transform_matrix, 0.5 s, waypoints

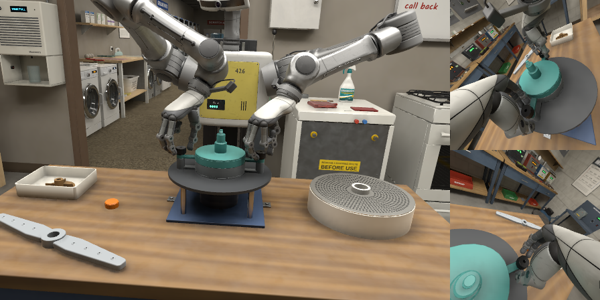R 551 -98 975, -1 0 -100, 65 -76 0, 38, tips 14 23 134, 26 78 136, 7 78 135, -11 43 71. L 551 113 974, -2 1 -100, -65 76 2, 38, tips 14 -24 134, 25 -78 136, 7 -78 136, -11 -43 71. Base. Camera 1382 57 1245, -95 -5 -31, -6 100 4
right matrix: 0.760 0.650 -0.008 0.551 0.650 -0.760 -0.002 -0.098 -0.008 -0.004 -1.000 0.975; gripper: 0.038; thumb: 0.014 0.023 0.134; index: 0.026 0.078 0.136; middle: 0.007 0.078 0.135; ring: -0.011 0.043 0.071
left matrix: -0.763 -0.646 -0.017 0.551 -0.646 0.763 0.009 0.113 0.007 0.018 -1.000 0.974; gripper: 0.038; thumb: 0.014 -0.024 0.134; index: 0.025 -0.078 0.136; middle: 0.007 -0.078 0.136; ring: -0.011 -0.043 0.071
base: 0.000 0.000 0.000

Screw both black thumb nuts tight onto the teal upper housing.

right matrix: -0.181 0.984 -0.003 0.551 0.984 0.181 0.000 -0.099 0.001 -0.003 -1.000 0.975; middle: 0.007 0.078 0.136; ring: -0.011 0.044 0.071
left matrix: 0.184 -0.983 -0.007 0.552 -0.983 -0.184 0.000 0.111 -0.001 0.007 -1.000 0.974; index: 0.025 -0.079 0.136; ring: -0.011 -0.044 0.071
